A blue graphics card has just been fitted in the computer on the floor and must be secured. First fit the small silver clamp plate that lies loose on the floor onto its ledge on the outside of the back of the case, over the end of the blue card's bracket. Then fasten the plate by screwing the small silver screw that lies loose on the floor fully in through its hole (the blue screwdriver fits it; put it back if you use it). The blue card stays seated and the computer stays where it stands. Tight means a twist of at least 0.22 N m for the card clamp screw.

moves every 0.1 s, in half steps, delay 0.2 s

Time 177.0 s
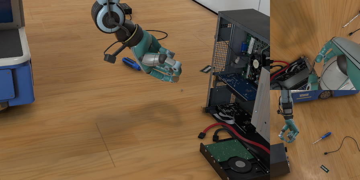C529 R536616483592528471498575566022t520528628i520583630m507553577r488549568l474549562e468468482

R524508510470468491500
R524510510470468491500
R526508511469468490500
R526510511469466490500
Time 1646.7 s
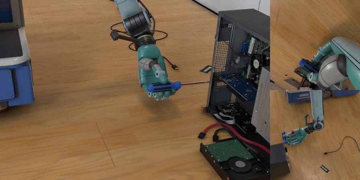C529 R523623481539494408499600493016t518539647i525573648m505573648r485570644l467573630e449506513

hold
hold
R504492505499502502500
R504488509501504506500
R504486509509504508500
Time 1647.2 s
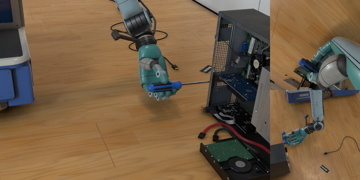C529 R523623481539494408498600493016t518539647i526573648m506573648r485570644l467573630e449506513

R503486507521504511500
R505488503531504510500
R506490499535502508500i498484494r501498499
R506502490529494499500
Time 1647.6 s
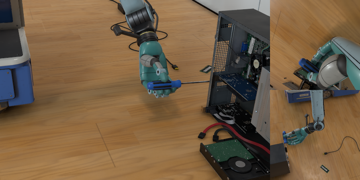C529 R523622482537503407493600500016t518539647i526573648m506573648r485569644l467573630e453499514

R507512481519488488500
R508518484501488484500
R506516490484492483500
R506512499472496485500
